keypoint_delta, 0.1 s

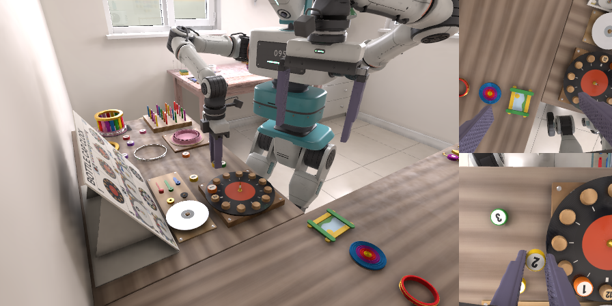R -42 467 768, 0 100 1, 38 1 -93, 28. L 172 220 507, 0 100 0, -82 0 57, 128. Base. Camera 537, 0 49 87, 100 -1 0

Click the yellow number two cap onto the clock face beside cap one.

R503504456495500483503499510 L500500500500500501500500501 B500500500
